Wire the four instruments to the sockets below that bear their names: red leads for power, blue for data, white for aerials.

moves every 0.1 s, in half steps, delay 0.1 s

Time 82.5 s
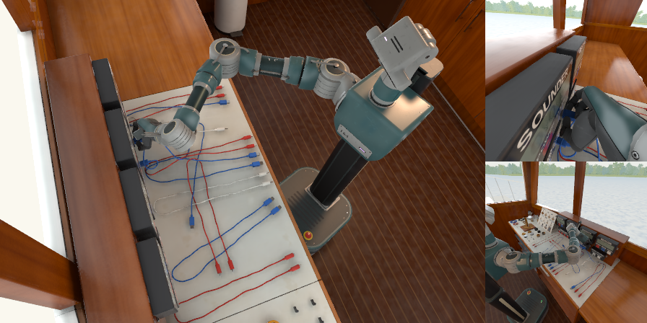C562 R435744389449584482463498593002t516538605i518564609m507545562r490543556l478542551e503708448

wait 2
R502498501t505523484i508468476
R505498503500500500500t502510494i503484492
R505498505t500500499i500500501
R507498506t500500499i500502500
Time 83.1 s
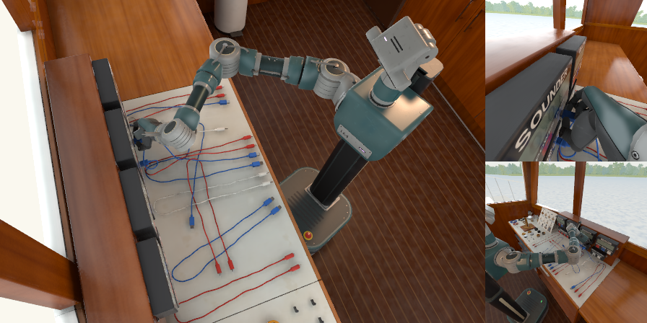C562 R435744389449584482463498593003t517536606i518563609m507545562r490543556l478542551e503708448

R512500509501502496500t499499499i499504500
R520500512501502490500t499498500i499504500
R527502516502502486500t499497501i499504500
R529502516502502486500t500497500i500501500
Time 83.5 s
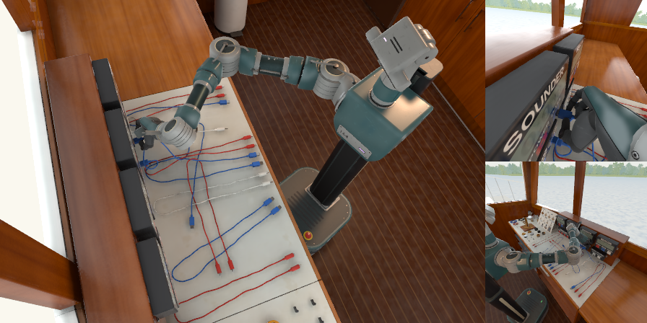C562 R437745391453586483464499593007t517534605i517567609m507545562r490543556l478542551e503708450

R520502512503502490500
Rm500500501
R504498499t500498500i500499499m500499505r500500503l500499501
Rt500497501i500498499m500499506r500498506l501498505
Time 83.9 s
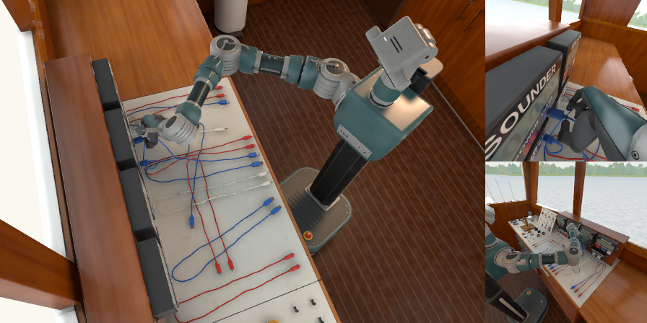C562 R440745394457589484465500594010t517532605i517568609m507545563r490543556l478542551e504708451

Rt501501501i501496499m499499510r500497510l501497509
R504500501t501504501i501494499
R504502501498500499500t501504501
Ri500495500m500500502
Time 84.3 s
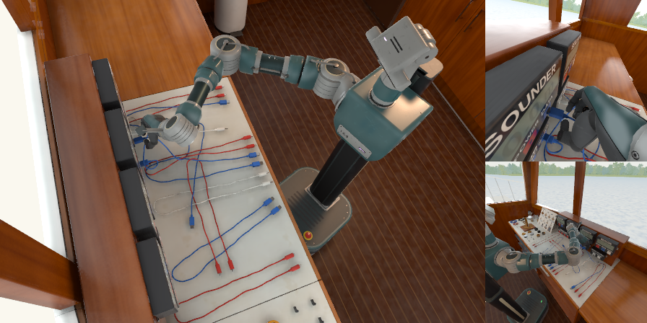C562 R441745393457589484465500594006t517533606i518563608m506544573r490540566l479539559e504708451

Rt500501500i500495500
Rt500501500i500495500
R502496499t500502500i501495500
R503496497t500503500i501495500
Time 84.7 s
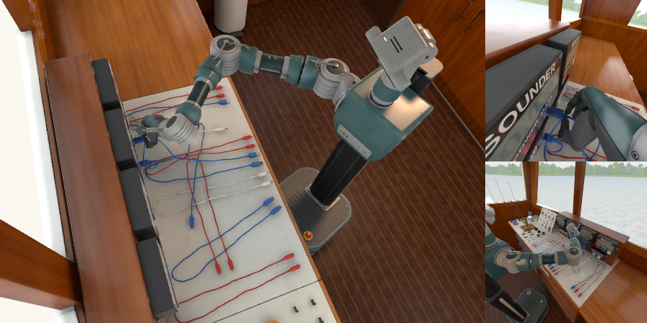C562 R441746393458589484465501594001t518534607i518558608m506543574r490540566l478539560e504708452

R503494497i501495500
R503494497t500503500i500499500
Rt501504497i501495497m500500499r500500499l500501499
R499496496500502500500t502511493i502488492m500500497r500500497l501500497
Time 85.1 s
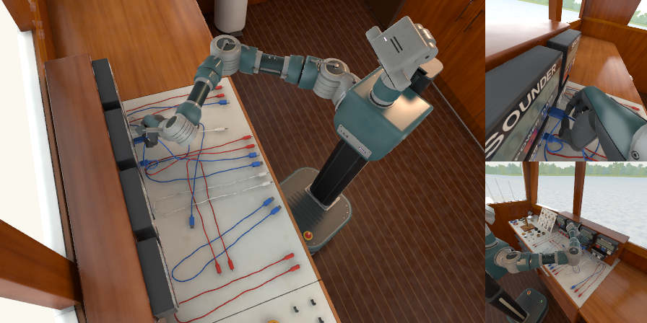C562 R441745393458589484465501594000t517536607i519555609m506543574r490540566l478539560e504708451

R496498493499504502500t503517488i504482487
R490498489499506504500t503518488i504482487m500500497r500500497l501501497
R487498488499508504500i503483488m500500497r500500497l501501497
R485498486499508504500t503517490i504483489m500500497r500500497
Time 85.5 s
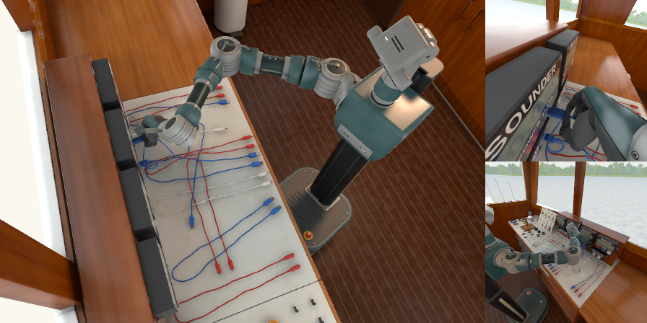C562 R440745393456589485468500595000t517538605i519553606m506544571r490540563l479539556e504708449

R481498485499508504500m500500497r500500497l500500498
R478498482498508506500m500500497r500500497l500500498
R476500481499508504500
R479496486499504504500m500500497r500501497l500501498
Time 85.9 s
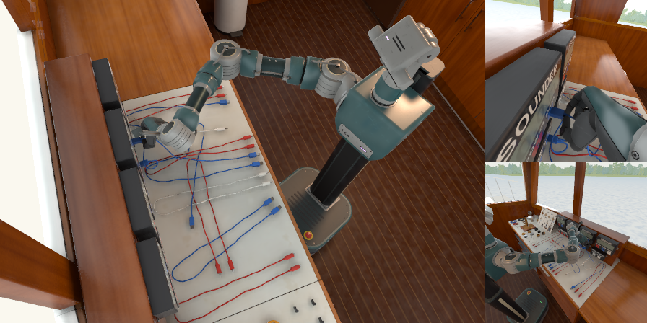C562 R439745392453588488475500597000t517539605i519554607m506544567r490540559l479540554e503708446

hold
hold
R493496494498500499500t503514492i503485491r499500500
R504496501501500498500t502505497i501495497m500500502r500499502l501499502e501488513
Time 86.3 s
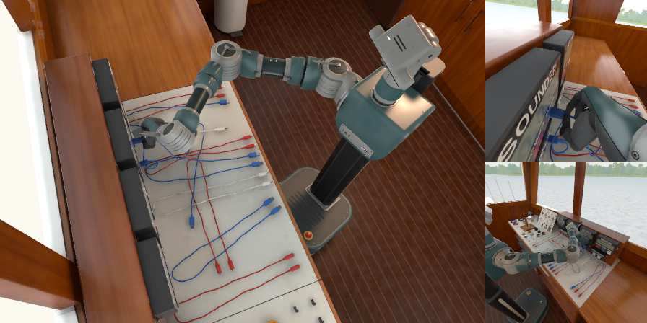C562 R439745392452587488476500597000t517539605i519554607m506544564r490541557l479541552e503709445

R508498502t501494500i499507500m500500507r500499506l501499506
R508494500t500490503i498512501m500500506l500499505
R518484503t500488503i498512501
R534470503t501489504i499508501m500500502r500500502l500500502
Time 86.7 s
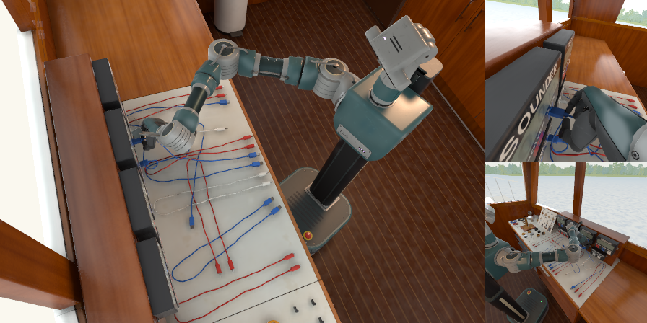C562 R440745391453588488475500597005t517533606i518562607m506543570r490540563l479540557e503707446

R565460497499498502500t501496500i500502500m500500502r500500502
R593458484499492502500t500501499m500500503l500500502e508438517
R611474464501470504500i500499500m500500503r500500502e511420522
R615500450503448505500i500499500e512440524
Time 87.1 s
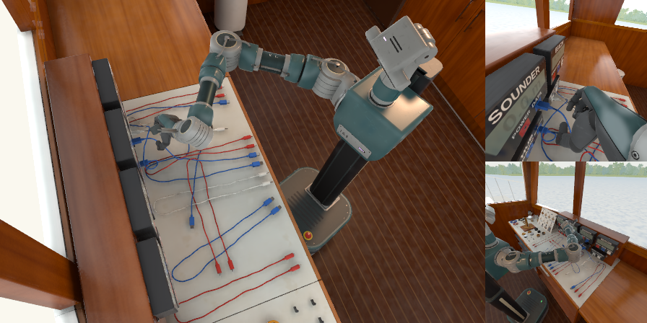C562 R454738390452587486471500596013t517527607i518566608m506543573r490540565l479539559e504702449

R607528440503430505500e509480527
R592544436501420504500
R576554433501414502500
R564562430502412501500
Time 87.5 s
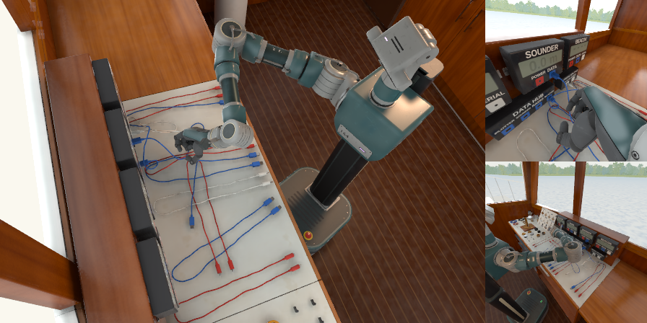C562 R475744376461585465429497570011t517528607i517566608m506543574r490540566l478539559e506695455

R553570427502410501500
R541576426500412500500
R524586426498418499500
R507592427496430499500
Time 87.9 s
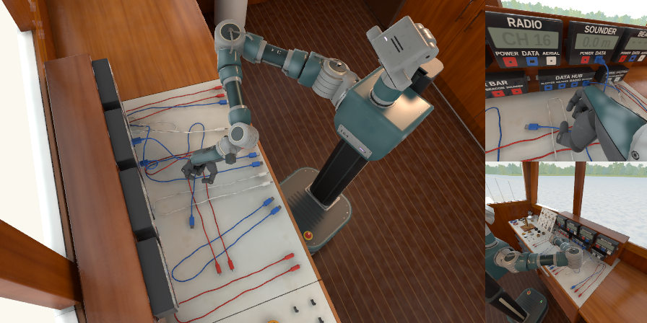C562 R485759361488586450401496516011t517528607i517566608m506543574r490540566l478539559e507701460

R489584439496454499500
R478566457498476499500
R476544475498490499500
R481528487
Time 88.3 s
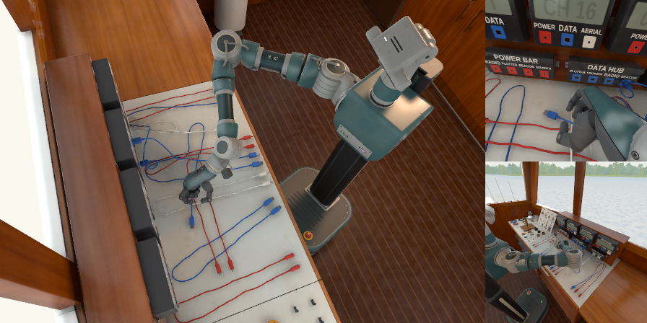C562 R483774350504585447401497487011t517528607i517566608m506543574r490540566l478540559e505707457

R489514495
R495504497
hold
hold
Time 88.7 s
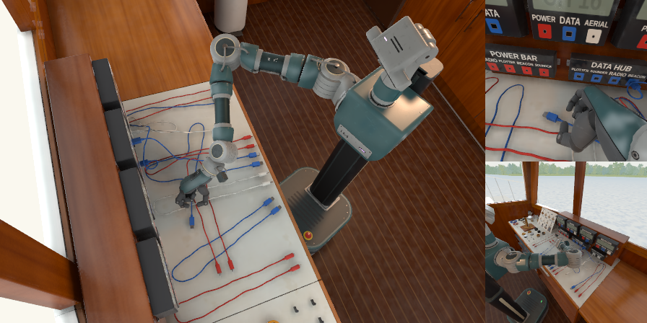C562 R481777348505585447401497486011t517528607i517566608m506543574r490540566l478539559e505709455

hold
R497510474500504500500
R493522450500508500500
R494536453502508501500
R500540475501506502500
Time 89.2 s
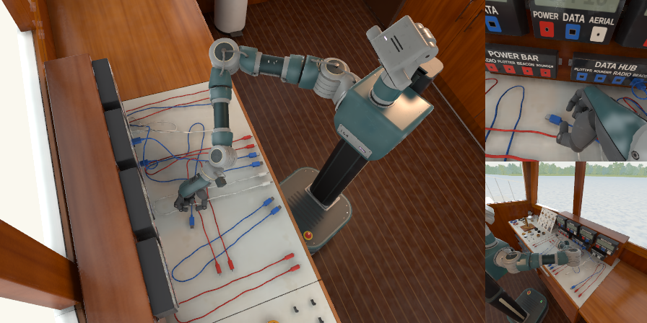C562 R479779344503585447401497489011t517528607i517566608m506543574r490540566l478540559e503710449

R503536497499504502500
R504528501
R502520501e500506494
R502516499
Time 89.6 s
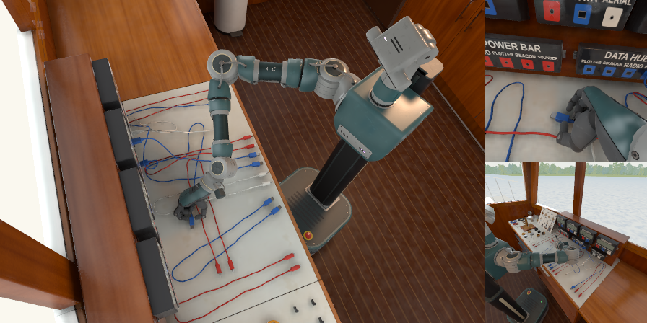C562 R479787341501585447400496492011t517528607i517566608m506543574r490540566l478539559e503715444

R502508499
hold
hold
Rt500502500i500497500
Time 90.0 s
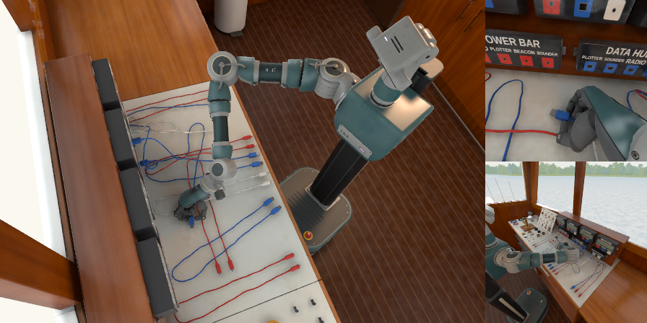C562 R479789341501585447400496492011t517528606i517566608m506543574r490540566l478540559e503715443

R500502500t500504500i500495500
hold
Rt500504500i501495500
Ri501495500
Rt500503500i501495500
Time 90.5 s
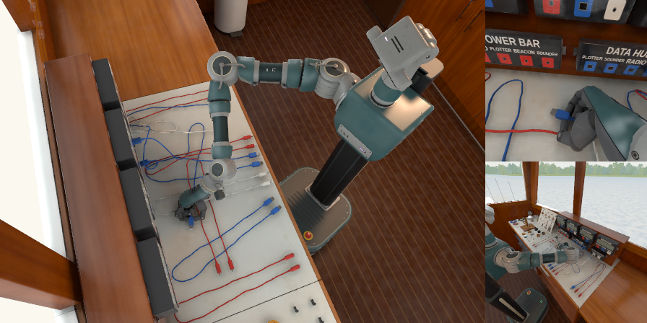C562 R479789341501585447400496492006t518531607i518561608m506543574r490540566l478539559e503715443

R501500498t500501499i500497499
R501496498t500506496i501493496m500500497r500501498l500500498
R502488499t501511494i502489493r500500497
R504478501t501512495i502489494m500500497l501500497
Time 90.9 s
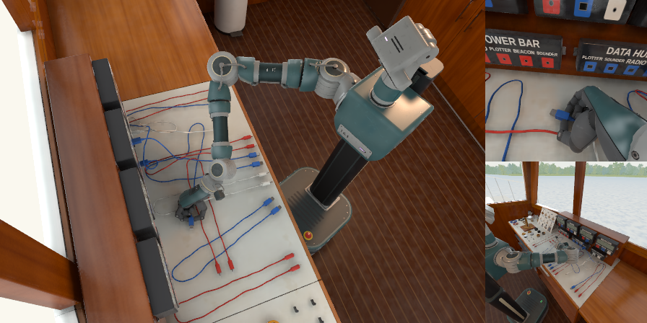C562 R478789341501585447400496492004t518532607i518559608m506543574r491540565l478540559e503715442

R507464506t500508497i501491496m500500497r500500497
R507452514500506500500t500505497i501494497m500500497r500500497l501501498
R499440533501530498500t500505497m500500497l501501498
R493438548500558494500m500500497r500500497l500500498
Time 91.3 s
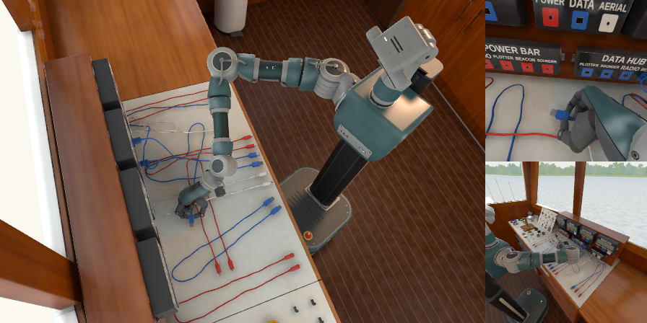C562 R479782342500585447400496493004t518532607i518559609m506543570r491540561l479540556e503712445

R484450554500578494500m500500497l500500498e496480482
R476470550500586494500t500507497i501492496m500500497r499500497l500500498
R469482546499588496500t501508496i502491495m500500497r499501498l500501498
R464492542501590498500t501509496i502490495l500501498
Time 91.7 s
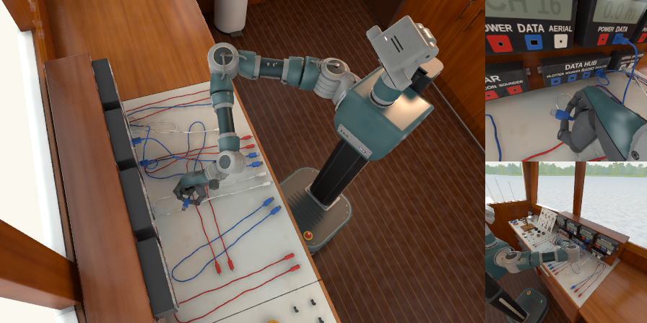C562 R475772352479585451409501541004t518532607i518559609m506543566r491540559l479540553e502709443

R456498540502588499500t501510495i502489494m500501498r500501499
R449504534504582499500t500511494i502488493r500501499l500501499
R444510522504562501500t501511494m500501499r500501499
R447512511504540501500t500510495i502490494m500501499
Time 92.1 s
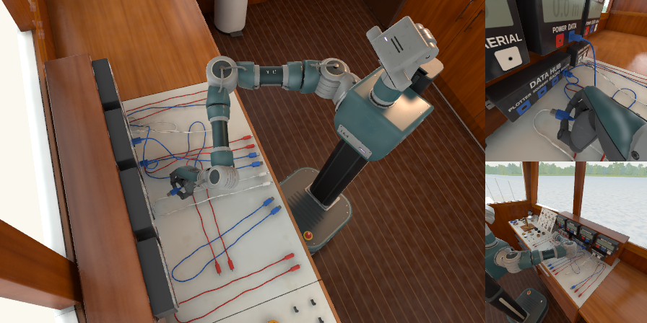C562 R464772361457586472448501586004t518532607i518559608m506544563r490541557l478541552e502711431

R460512504502520501500t500506497i501493496r500501499l500500499
R473508499t500505497i501494497r500502499
R486502496
hold
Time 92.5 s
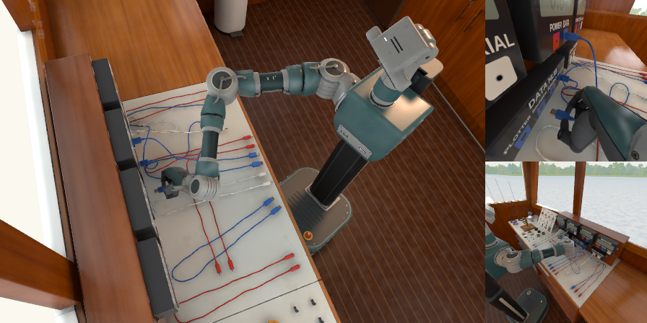C562 R455774363452586482465500594005t518532607i518559609m506545563r490542556l478542551e503713424

hold
R502498499
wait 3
R495494497498500506500
R489490493495498511500
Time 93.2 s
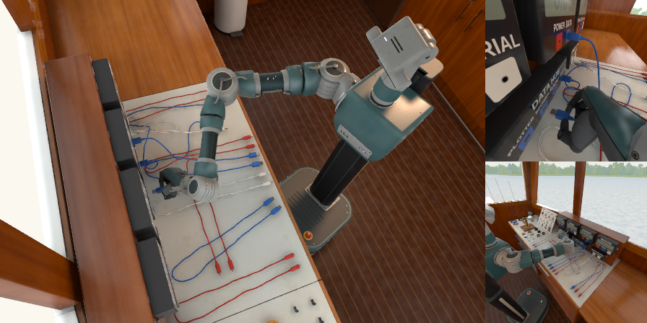C562 R454774362452586482465500594005t518532607i518559609m506545562r490543555l478542550e503714423

R488492493495498509500
R491496495
R493498496
R495498497
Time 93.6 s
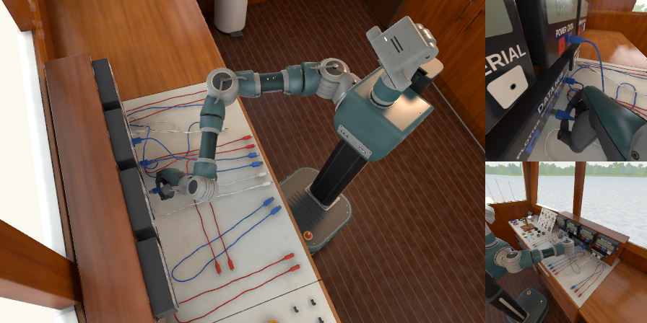C562 R451773361448583480464500593005t518532607i518559609m506545562r490543555l478542550e503713423

R495498497
hold
Ri501493496
Rt501506497i502492496
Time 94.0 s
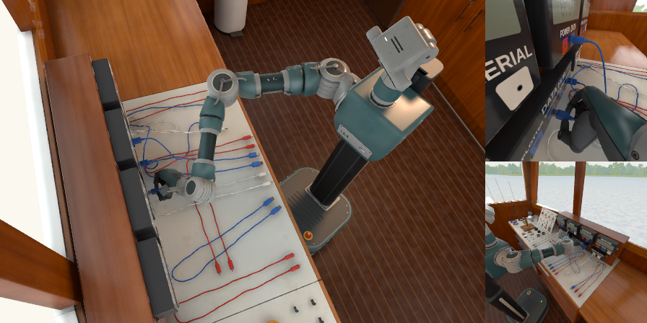C562 R450773361448583480464500593005t517533607i518559609m506545562r490543555l478542550e503713422

Rt501507496i502491495
R500498500t501509496i502490495
Rt501510495i502489494
Rt501511495i502488493
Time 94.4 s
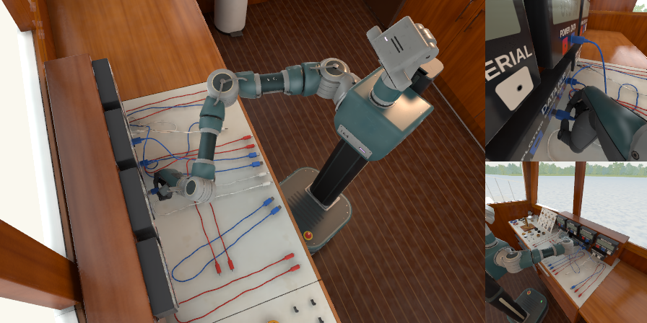C562 R450773361448583480464500593005t517533606i519559608m506545562r490543555l478542550e503714422

hold
R501498498
hold
R499498498t503519489i504481487m500499501r500499501l501500501
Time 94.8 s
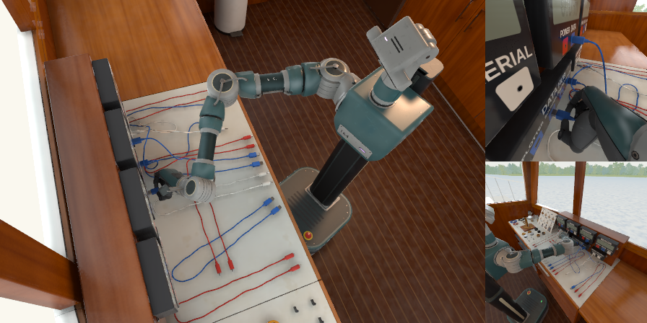C562 R450773361448583480464500593005t517533607i518559608m506545562r490543555l478542550e503714422

R495496495t505529480i507473478
R494494492499502502500t506532475i508470473m500500501
R492494492498504501500
R491496494498504501500m500501500r499501499
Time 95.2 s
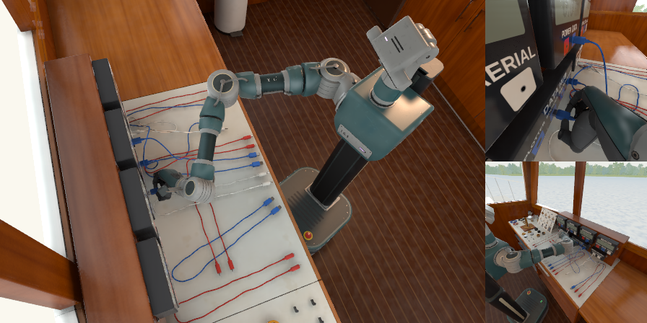C562 R449773360447583480465500594004t517533607i518560608m506544563r490542556l478542551e503714421

R489496493499504502500i508468472m500500499
R486496492t505530477
R484498491
R485498494
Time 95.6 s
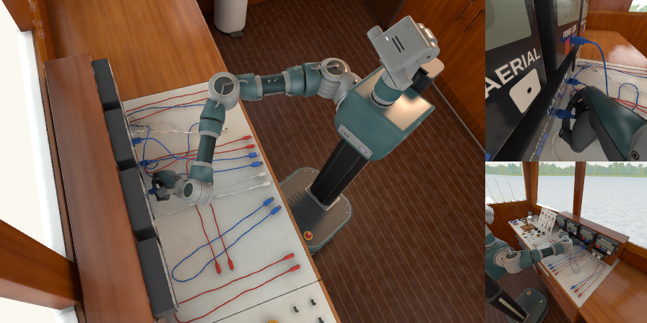C562 R448772359446582481467500594002t516536605i518563609m506545563r489543556l478542551e503714419

hold
hold
hold
hold
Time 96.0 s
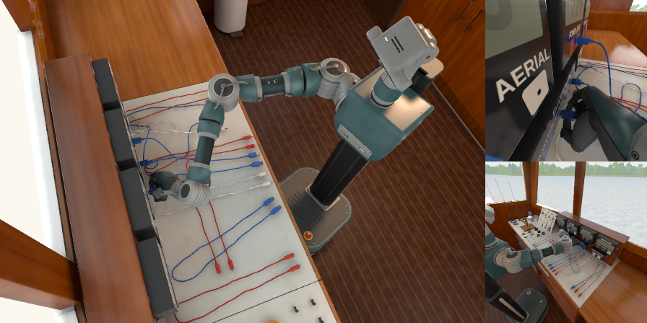C562 R446773359446582481467500594002t515537605i518563609m506545563r489543556l478542551e503714418

hold
R502498501t507525480i507468475m500500501r500500501
R505498503t505514491i504479487m500501504r500500503l501499503
R505498505t503498500i500496497m500499508r501496506l501497505
R507498506501500498500t502492502i499503499m500498509r500497508l500498504
R512498507502500494500t502491502m500499508
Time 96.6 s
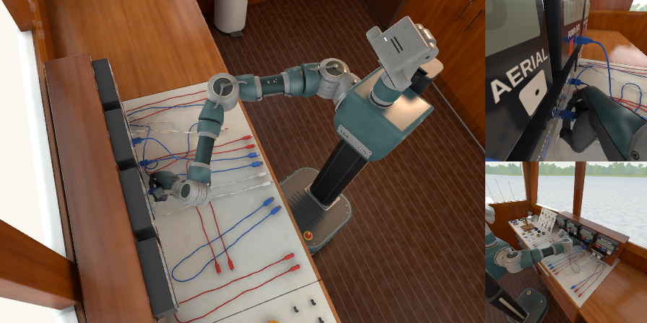C562 R446773359446582481467500594003t516535605i518562609m506545566r490542559l479540554e503714419

R520500511505498489500t501492502i499505500m500499504r500500504l500500502
R525500513506498485500t501497500i500502500m500500502
R527500514507496483500t500501499
R520500510506498487500i500499500r500500501l500500502
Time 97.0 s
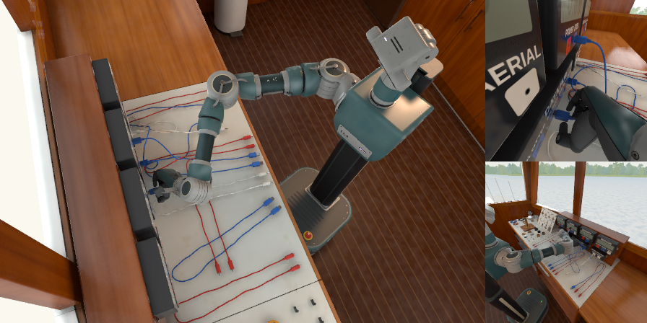C562 R449773361452586483466500594013t518526607i517566608m507543574r490540565l478539557e503713421

hold
hold
Rl501500501
Rt500502500i500497500
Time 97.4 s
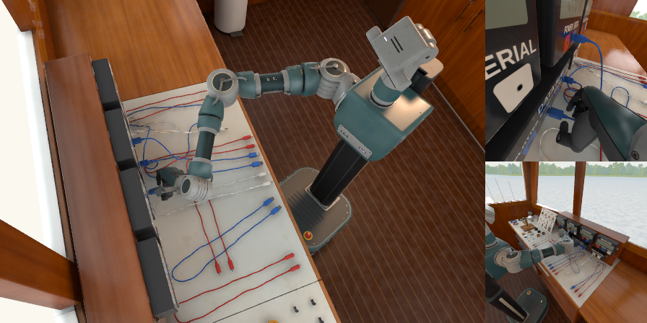C562 R452774362457589484465500594011t518528606i517566608m507543574r490540566l478539559e503713422

R504498499t500504500i501495500
Rt500504500
R505498497t500504500i501495500
Ri500495500
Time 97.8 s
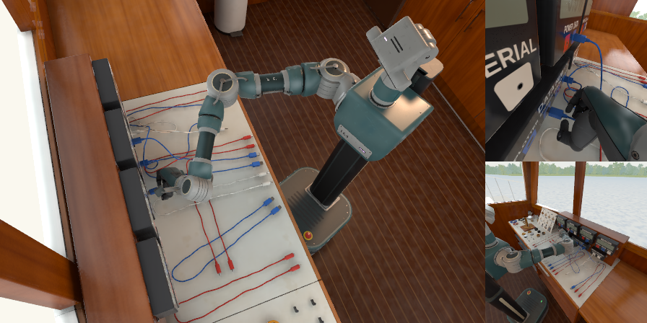C562 R452774362457589484465500594005t518532606i518561608m507543574r490540566l479539559e503713422

R503498497t500502500i500495500
Rt500502500i500495500
Rt500503500i501495500
Rt500503500i501495500
